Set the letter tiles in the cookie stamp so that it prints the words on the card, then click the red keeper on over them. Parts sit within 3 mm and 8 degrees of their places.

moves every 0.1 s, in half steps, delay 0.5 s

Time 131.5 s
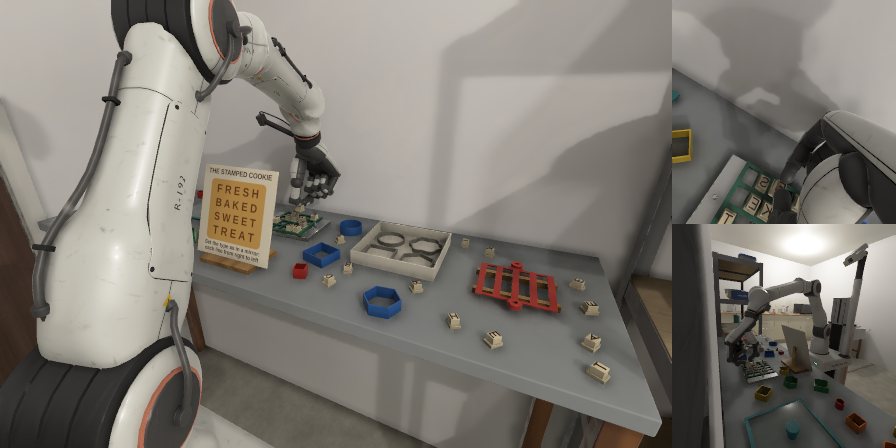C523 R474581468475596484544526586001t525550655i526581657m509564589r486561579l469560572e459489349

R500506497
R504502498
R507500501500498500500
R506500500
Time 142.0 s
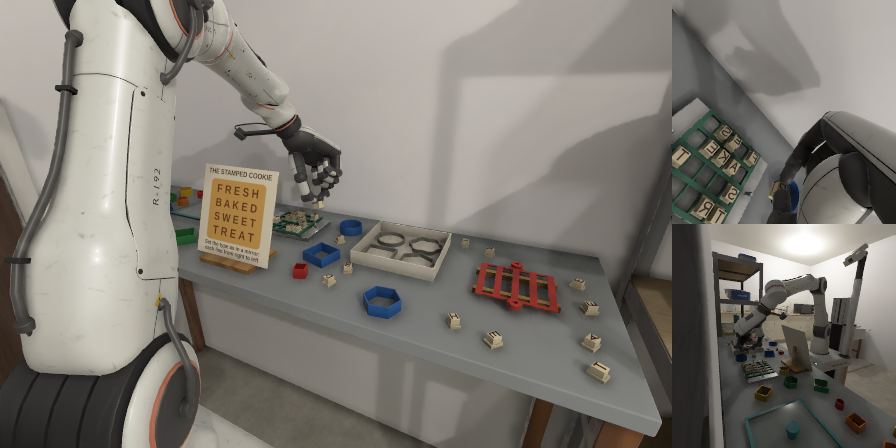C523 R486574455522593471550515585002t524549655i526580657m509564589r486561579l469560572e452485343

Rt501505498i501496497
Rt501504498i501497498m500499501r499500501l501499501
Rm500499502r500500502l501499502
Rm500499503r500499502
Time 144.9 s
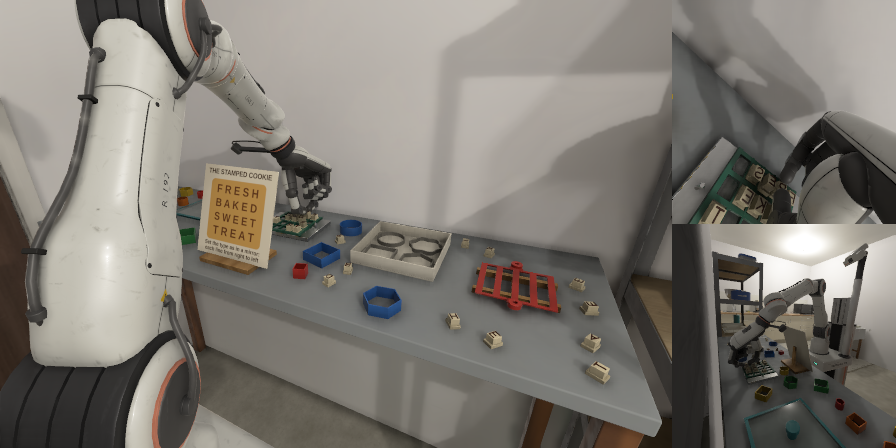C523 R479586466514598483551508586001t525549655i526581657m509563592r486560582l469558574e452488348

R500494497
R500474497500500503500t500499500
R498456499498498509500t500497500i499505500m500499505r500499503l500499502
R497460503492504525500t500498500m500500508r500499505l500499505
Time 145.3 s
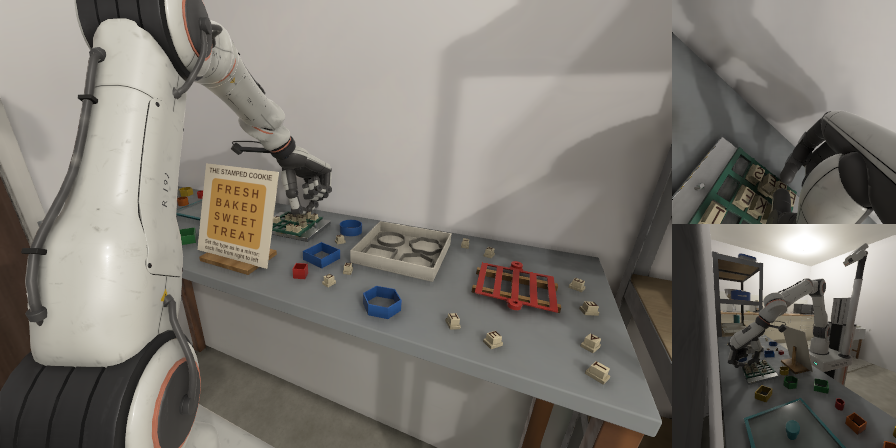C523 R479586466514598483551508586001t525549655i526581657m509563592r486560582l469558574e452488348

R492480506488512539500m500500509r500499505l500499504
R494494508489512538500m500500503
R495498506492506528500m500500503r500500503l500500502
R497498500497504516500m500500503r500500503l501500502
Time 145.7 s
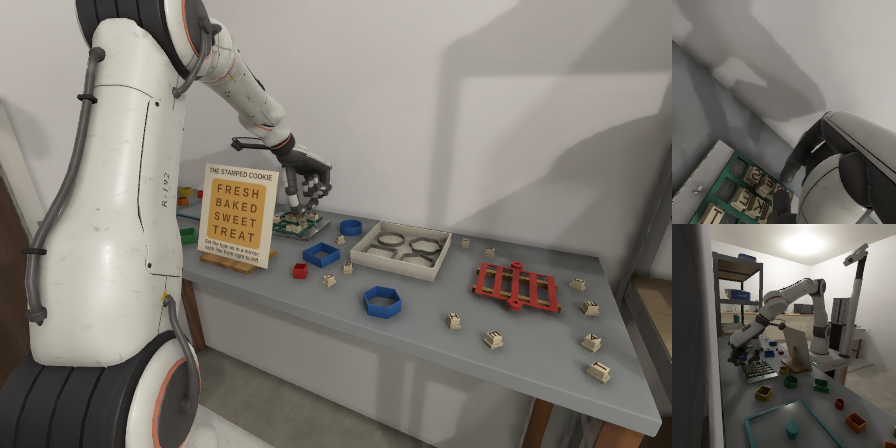C523 R479581466511598482552509585003t525548655i526583657m509562594r486559583l469558575e452488347

Rr500500503l501500502
Rm500500503r500500503l501500502
Rl500500502
R501500498r500499502l500500502
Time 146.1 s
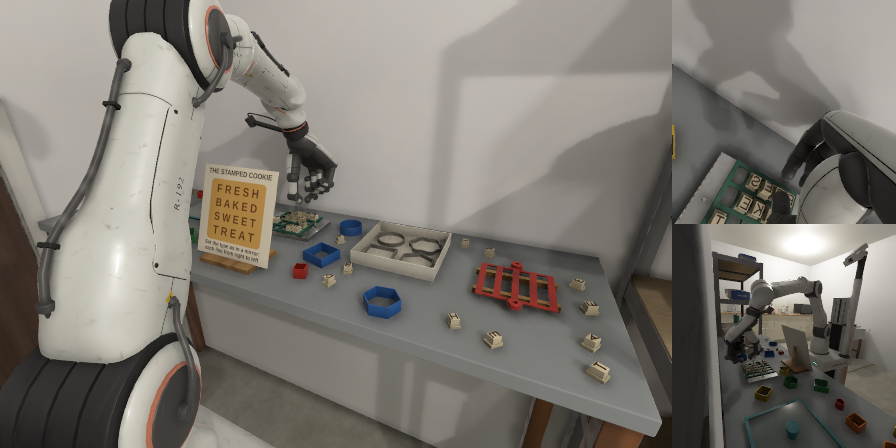C523 R476579468486596475552529580006t525546655i525587657m509562601r486558588l469557580e456492353

R498510499498498496500l500499502
R498518499498498493500r500499501l501499501
R499522502l501499501
R500520503498500496500t500501500
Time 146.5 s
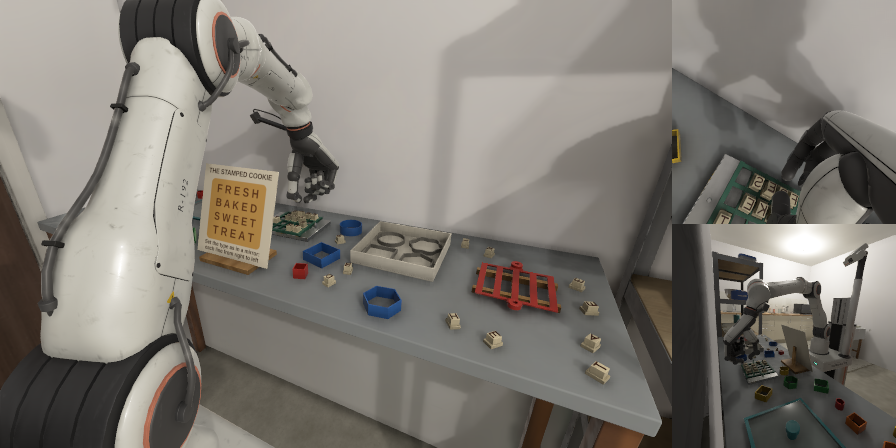C523 R475579468483595475552530580006t525547655i525587657m509562605r486558592l469557582e457492353

R500516500
R497510497
R500506494
R500504497
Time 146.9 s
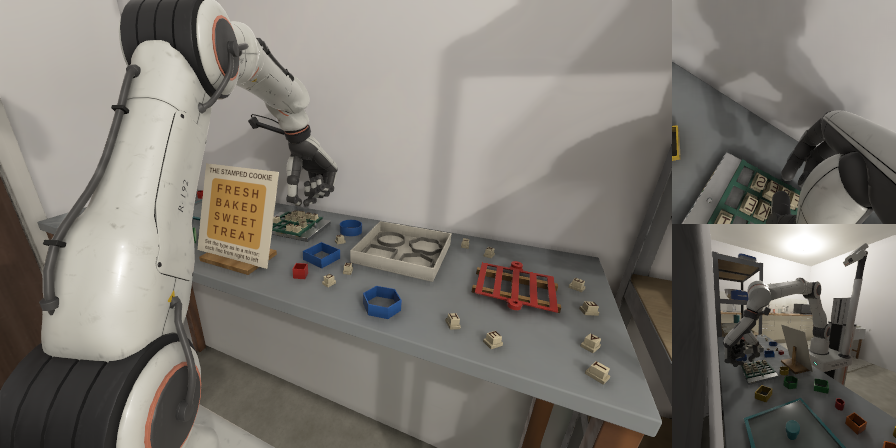C523 R475582468486596474553529580006t525547655i525587657m509562605r486557593l470555584e456493355

R500502497
hold
hold
hold
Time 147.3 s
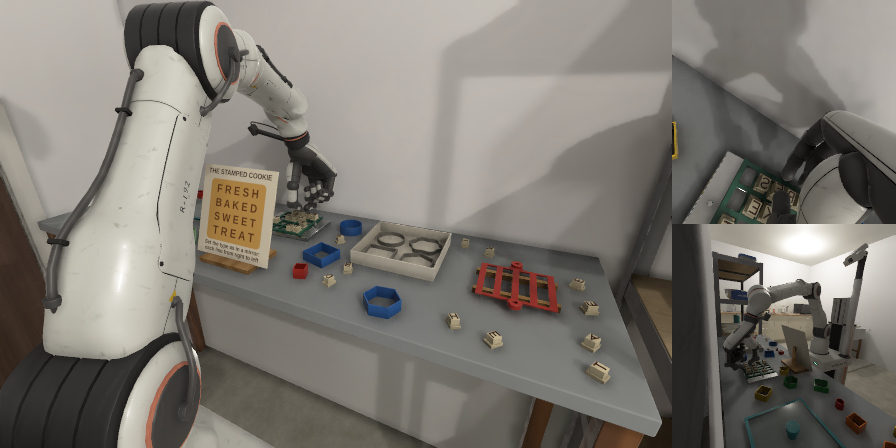C523 R475586468488596473553529580005t525547655i525587657m509562605r486557593l470555585e456494356

Rt500504500i501494500
hold
Rt500504500i501494500
Rt500499500
Rt500501498i500497498m500500499l500500499
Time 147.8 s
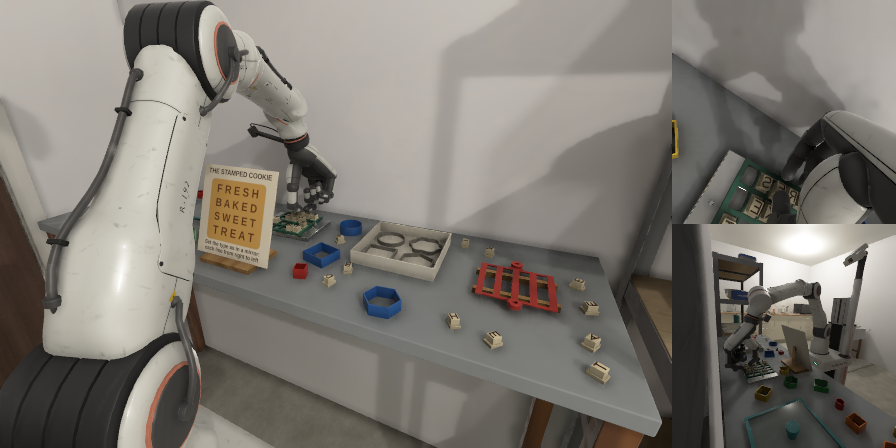C523 R475586468488596473553529580005t525547655i525587657m509562605r486557593l470555585e456494356

Rt500505497i500495496m500500496r500500496l500501497
Rt501508497i501493496m500499495l501501496
Rt501508497m500500495r500500496l501501496
Rt501509496m500500495r500500496l501501496
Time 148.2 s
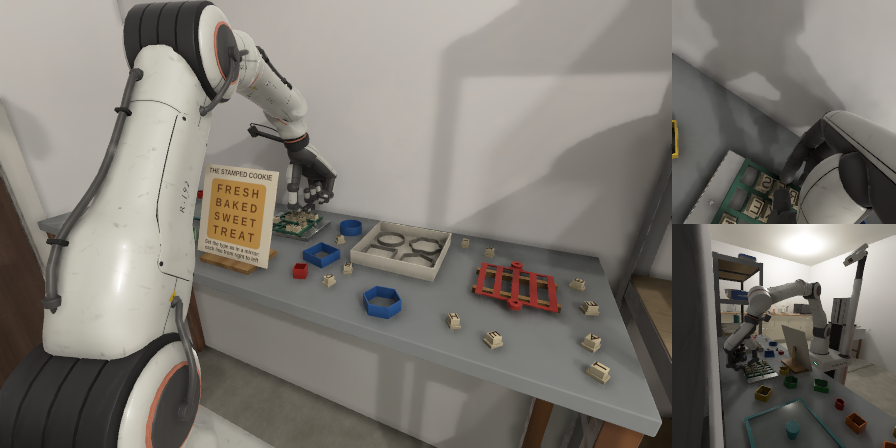C523 R475586468488596473553529580000t525550655i526581658m509562605r486557593l470555585e456494356

Rm500500496r500500496
Rm500500496r500501496l500501497
Rm500500496r499501496l500501497
Rm500500496r499501496l500501497
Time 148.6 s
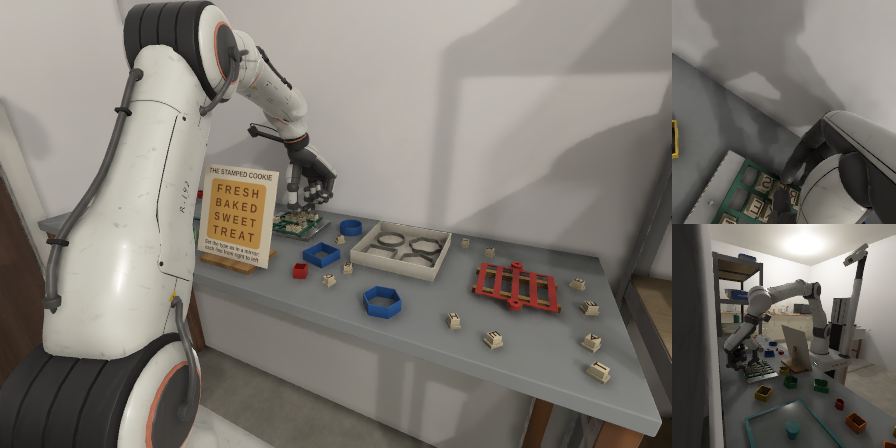C523 R475586468488596473553529580000t525550655i526581657m509561600r486557589l470556580e456494356

R501496498504498498500m500500496r499501496l500501497
R501496498507494495500
R500494497511494491500m500502498r500502498l500501498
R500494497516496490500
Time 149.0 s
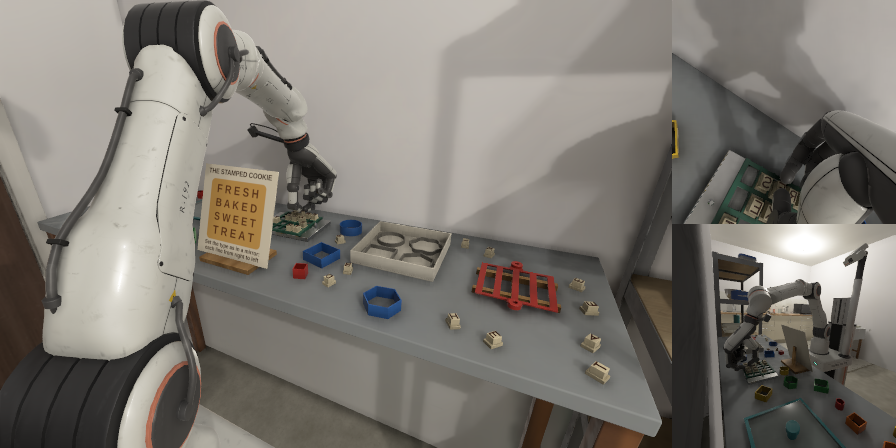C523 R475586468488596473553529580000t525550655i526581657m509562594r486558584l470558576e456494356

R500496494519498490500
R501498493519500490500m500501499r500502499
R498500493516500493500
R498500493514500493500
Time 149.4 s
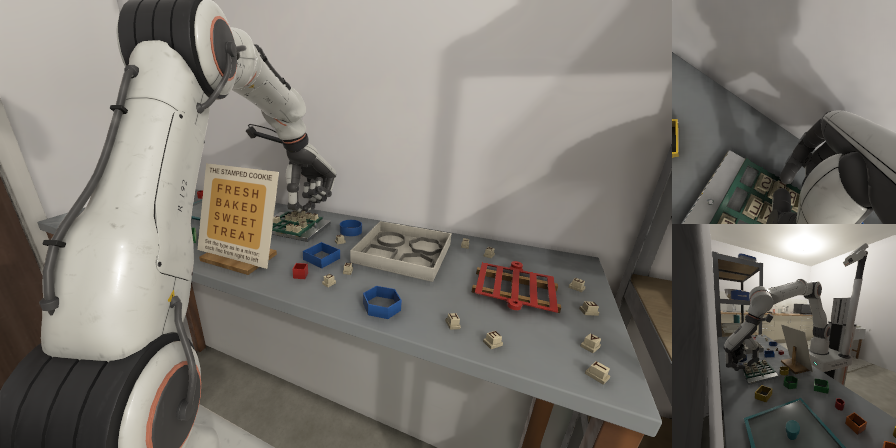C523 R475586469492597477552524582001t525550655i526581657m509562590r486559580l469559573e455492353

R498500496509500495500
hold
R500498497
hold
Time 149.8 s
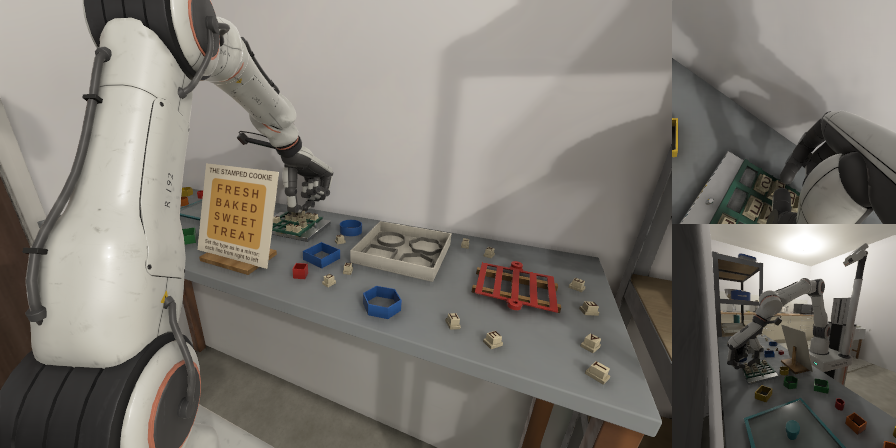C523 R475586469499600490552509585001t525550655i526581657m509564589r486561579l469560572e453487346

hold
R500498497500502500500t500504498i501496498
Rt500499500i500499500
R500498497500502500500i500501500
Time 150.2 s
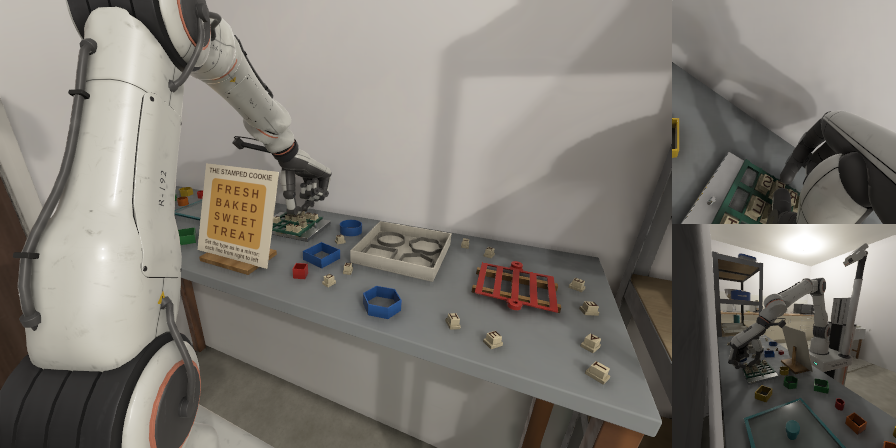C523 R475586469501600494552504585001t525550655i526581657m509564589r486561579l469560572e453486344

R501494498i500501500
R503476497t500499500i500503500m500499502r500499501l500499501
R508456494t500495500i499506500m500498507r500498506l501498505
R536450478502512501500t500497500m500497510r500498505l500498504
R568460463503528503500m499498510r500498509l501498507
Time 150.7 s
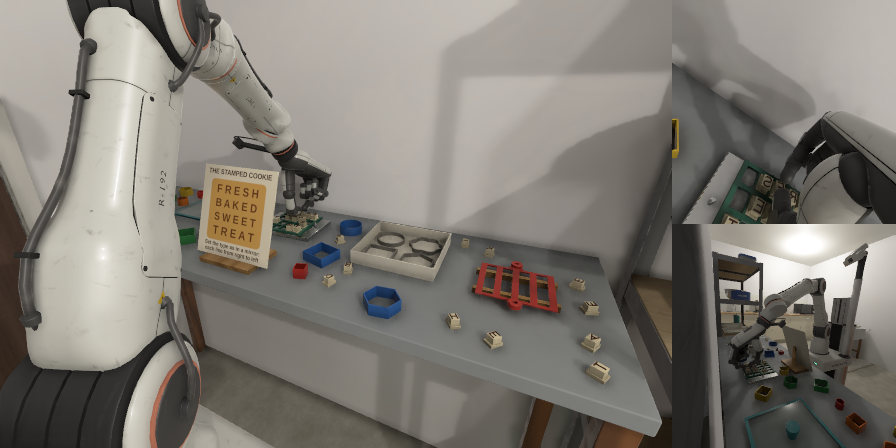C523 R475586468501600494553504585002t525549655i526581657m509564589r486561579l469560572e452486344

R588472451505538504500m499500508l500499505
R598482446503540503500i500500499m500500503r500499507l500500504
R604488441504540501500m500501503r500500503l501500502
R604492441503540500500r500500503l501500502
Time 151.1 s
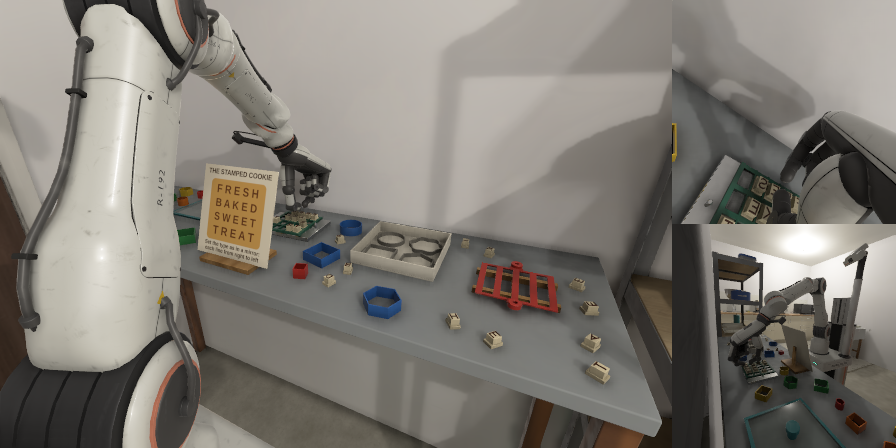C523 R476580468501600495554504584006t525546655i525586657m509562594r486559583l469558575e453484341

R603494440503538500500m500501502l501500502
R601496442503538500500l500499502
R603496440503536500500m500500501
R604498441503536500500
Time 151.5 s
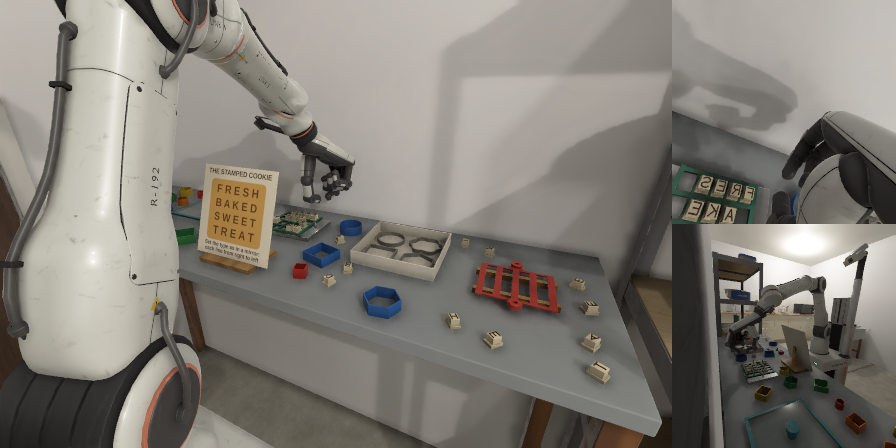C523 R495575458497600498575504566007t525546655i525588657m509561603r486557592l469557581e456482335

R604500441501538498500
R604500441503540497500
R604502441503540497500
R601504442503538497500
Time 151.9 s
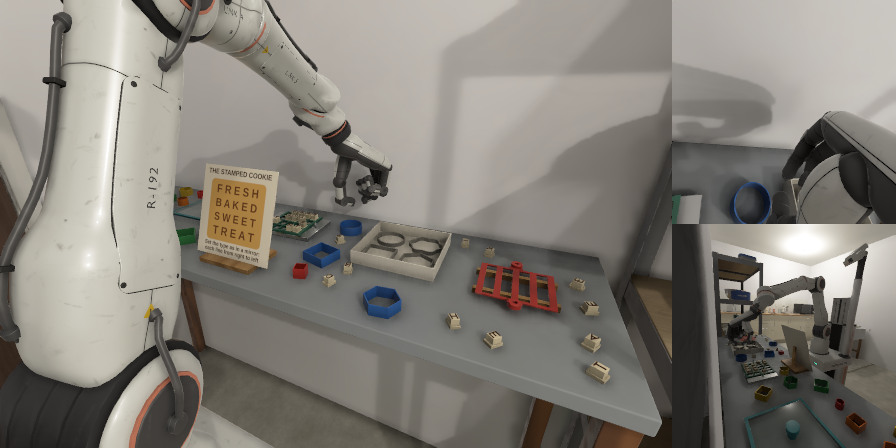C523 R518574445496600503591503542008t525546655i525588656m509562605r486558594l470556584e460480331

R601506442503540497500
R599506445504542495500
R599508445504544495500
R592512447504546495500
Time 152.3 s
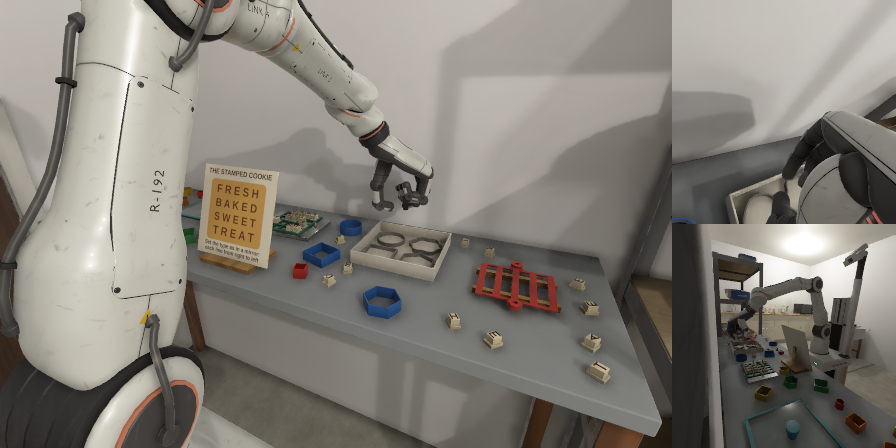C523 R540574433496600507599503515007t525546655i525588656m509561605r486558594l469555584e465481331

R577516455504544495500
R558518465501538496500
R542520475500528497500
R527518483500518497500
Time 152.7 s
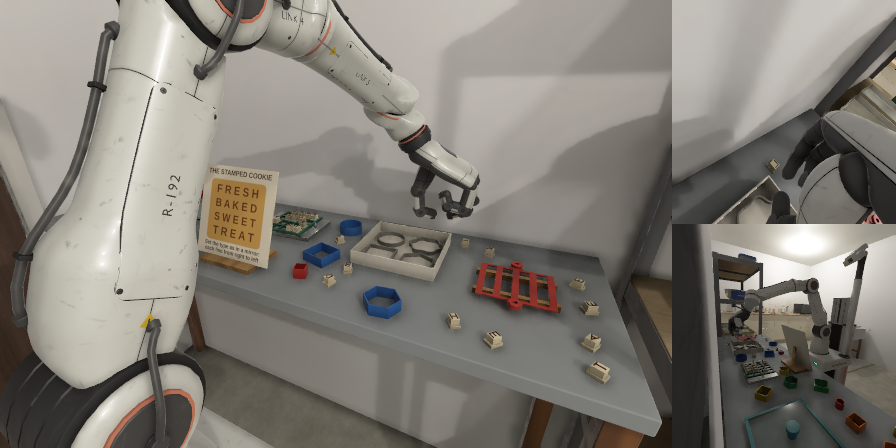C523 R562575421500599511599502485007t525546655i525588656m509561605r486558594l469555584e473484333

R512510492500508497500
hold
hold
R498500499
